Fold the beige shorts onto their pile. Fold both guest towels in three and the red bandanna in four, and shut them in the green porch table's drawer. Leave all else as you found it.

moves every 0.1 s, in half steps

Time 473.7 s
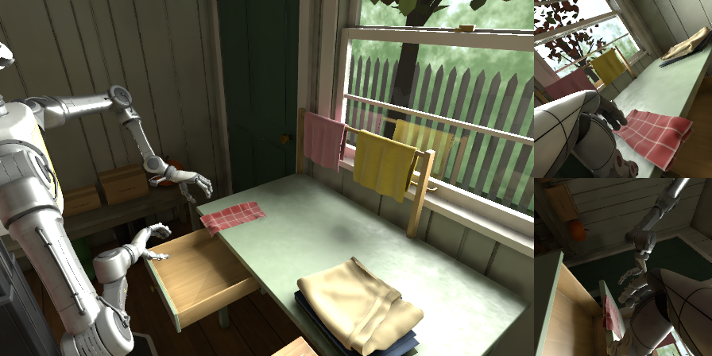C527 R403685483558566548484451586064t512511634i525591636m507591636r488592631e410643359 L423677550541591497409541503059t512487634i525412635m507411636r488411632e335582599

R539492543511516525500t500499500i500502500m499502500e506520534 L474518484500496482500
R539492543512516523500t500499500e503520537 L476518485503496481500
R538494545511516525500t500498500r501501500e503522537 L477520486501496480500
R538494545511516525500m500501500e502522538 L480520486501496480500
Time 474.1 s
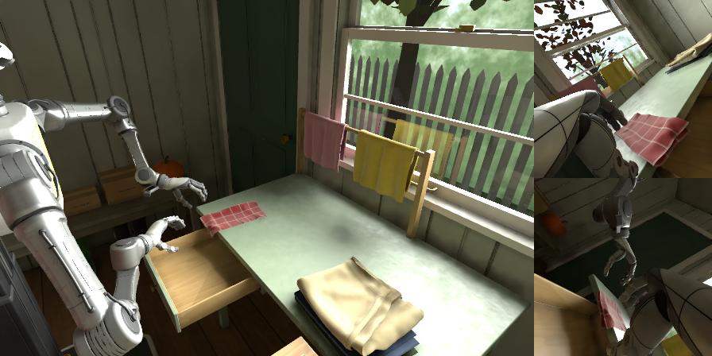C527 R412684493550573547505444583067t512509634i525592636m506593636r489593631e411647366 L419681547554584499416554500059t512487634i525412635m507411636r488411632e331593599

R539494543512518523500i500501500r500502500e502520538 L482520487501494480500
R536492541512518523500t500499500r500501500 L483520489500494482500
R532496540512516523500t500499500i500502500m500501500r500501500 L485520490501496483500
R530504538510512516500t500499500 L492518491502498488500
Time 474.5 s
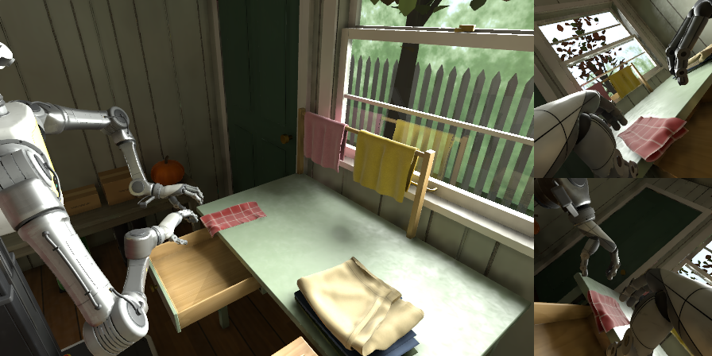C527 R419683503543577547525440576069t512508634i525594636m506594636r489594631e411652374 L416685545564577502423564498059t512487634i525412635m507411636r488411632e328604597

R530512536507510511500t500498500m500502500r500501500 L502518491501498493500
R529518537505508507500r500501500e501516540 L509520489499498494500
R529522540506508505500i500501500r500502500e501516543 L509522486501498496500
R530524538506508505500 L509522486501498496500
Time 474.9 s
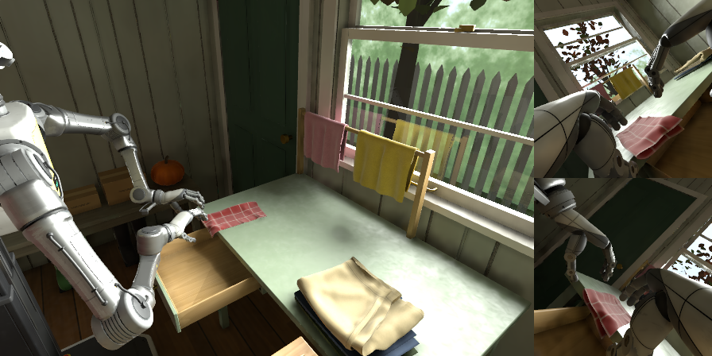C527 R425687510542577548532438572072t511507634i525595636m506595636r489595631e410655382 L418689544567574503426567497059t512487634i525412635m507411636r488411632e330611594

R529526537505508507500t500499500i500502500m500501500 L509522486501498496500
R526526537506508508500r500501500 L510520485501498496500
R526528535506510508500t500498500m500502500r500501500 L510518485501498496500
R524526530505510507500r500501500e495512540 L509518486499498494500e515522482
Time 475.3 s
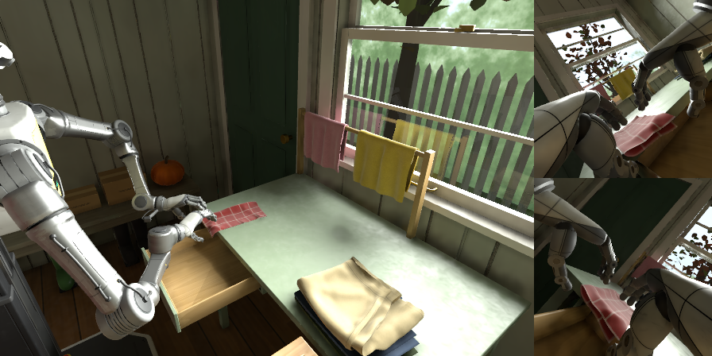C527 R432695520540578548542438566075t511506634i525596636m506597636r489597631e408659391 L421694541569572504428570496059t512487634i525412635m507411636r488411632e331617591

R521522528505508507500i500501500r500501500 L507516488
R518518523506508508500t500499500r500501500 L507514488501500496500
R513514519506508505500 L505510491501498496500
R508506509503504503500
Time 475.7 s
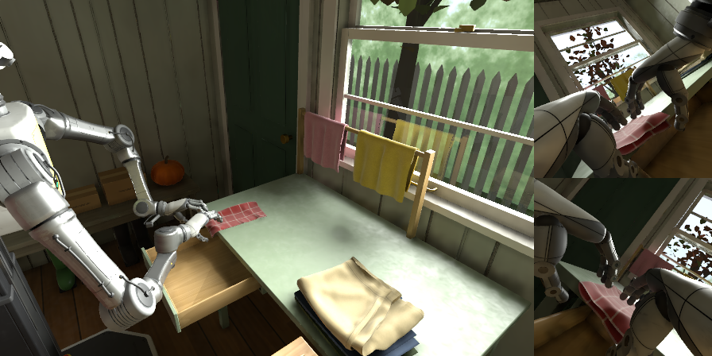C527 R436699525539578549548437561077t511505634i525597636m506597635r489598631e406662398 L423697539572570505431572495059t512487634i525412635m507411636r488411632e334621587

hold
hold
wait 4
L500498500
hold
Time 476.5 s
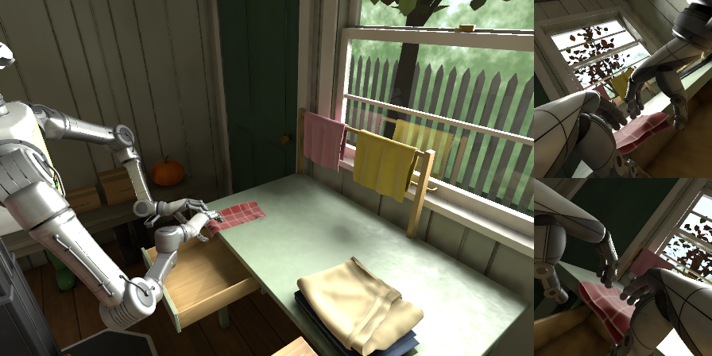C527 R436699525539578549548437561077t511505634i525597636m506597635r489598631e406662398 L423697539572570505431572495059t512487634i525412635m507411636r488411632e334621587

hold
R498500499
R500502503 L502498501
R505504507 L506498505
R509504511 L512500507
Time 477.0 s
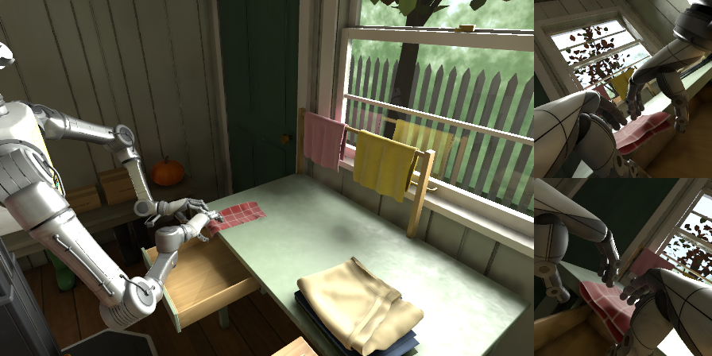C527 R437699526539578549548437561077t511505634i525597636m506597635r489598631e406662399 L423697540572570505431572495059t512487634i525412635m507411636r488411632e334621587

R510506513 L514500509
R510504513 L514498509
R509504511 L514498509
R509500511 L512498507
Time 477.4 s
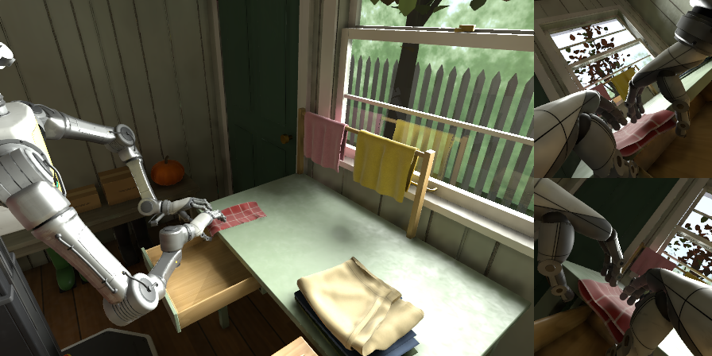C527 R439701529539578549548437561077t511505634i525597636m506597635r489598631e406662402 L427697542572570505430572495059t512487634i525412635m507411636r488411632e335621587

R511498512 L512498507
R511498512 L512498507
R509498508 L512498505e514494496
R508498506 L510498503
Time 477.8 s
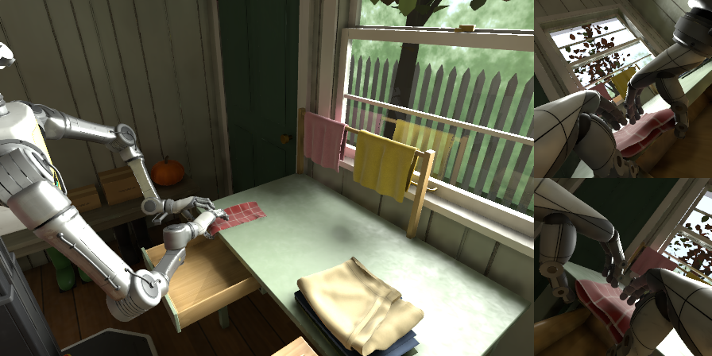C527 R442701531539578549548437561077t511505634i525597636m506597635r489598631e407661405 L430697544572570505431572495059t512487634i525412635m507411636r488411632e337620587

R506498505 L507498504
R502498504 L504498501
hold
hold
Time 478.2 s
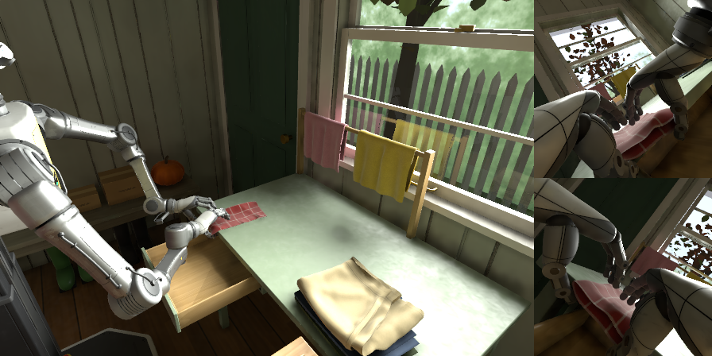C527 R443701532539578549548437561077t511505634i525597636m506597635r489598631e408661406 L431697544572570505431572495059t512487634i525412635m507411636r488411632e337620586

hold
R498494496t500502500i500498500m500498500r500498500 L497496497t500497500i500501500m500501500r500501500
R495492493t500505500r500495500e508498496 Lt500492499i500504500m500502499r500503500
R494490492t501519499i499491500m500494499r500495500e507498495 L496494499t500497500i500503500m500503500
R495490493t500501500i500499500m500498500r500498500e503498497 L495494496t500494500i500504500m500503500r500505500
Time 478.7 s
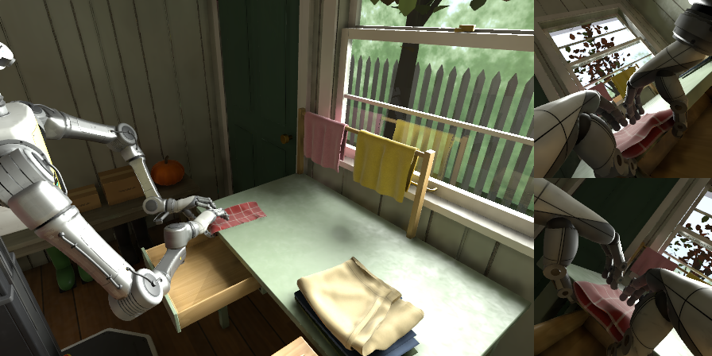C527 R442700531539578549548437561066t512512634i525593636m506594635r489594631e409661405 L431697544572570505430572495051t513482634i525415635m507413635r488414632e337619587

R495490493t500499500i500498500m500496500r500497500e500498497 L495494496t500500501i500501500m500501500r500501500
R495490493t500502500i500499500m500499500r500496500e503500497 L495494496t500499500i500503500m500503500r500503500
R495490493t501511500i500495500m500497500r500495500e503500497 Lt500497499m500502500r500504500
R495492493t500499500i500501500m500499500r500499500e500498497 L497494497t501490498i500506499m500503499r500505500
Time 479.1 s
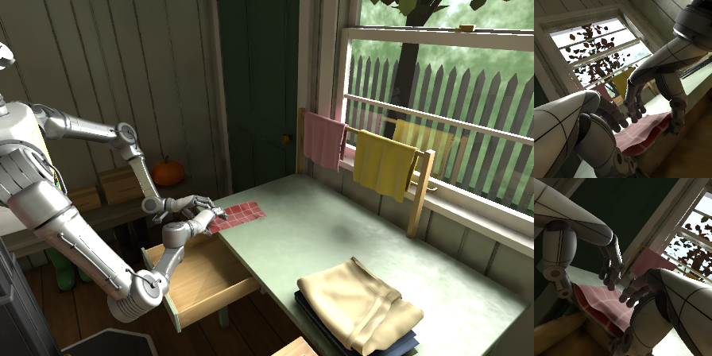C527 R441698530539578549548437561061t513514634i525591636m506591635r489590631e409661404 L430696544572570505431572495047t513480634i525417635m507416635r488417632e337619587

R495490493t500499500i500499500m500496500r500497500e500498497 L497494497t500499500i500502500m500502500r500502500
R495490493t500501500i500496500m500495500r500495500e503500497 L494494498t500500501i500503500m500504500r500502500
R495492493i500494500m500495500e503500497 Lm500504501
R494494495t501504500m500495500r500495500e500500497 L497496497t500498500i500504500m500504500r500503500
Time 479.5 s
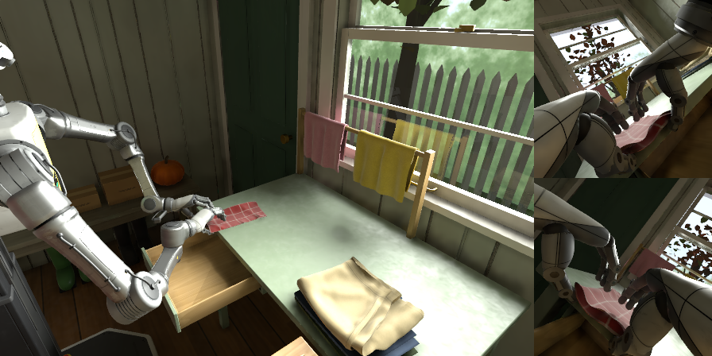C527 R440697529539578549548437561054t513517634i525587636m506586635r489585631e409661402 L429695543572570505430572495040t514477634i525421635m507420635r488421632e336619588

R494494495t501504500i500495500m500495500r500495500e500500497 L495496496i500500501m499500500r500504500
R495494493i500494500m500495500r500495500e500500497 L495496496t501490498i500504499m500502499r500505500
R495494493t501504500i500494500m500495500r500495500e500498497 L495496496t500499500i500501500m500501500r500502500
R495494493t501504500i500493499m500495500r500495500e501498498 L495496496t500498500i500504500m500504500r500503500
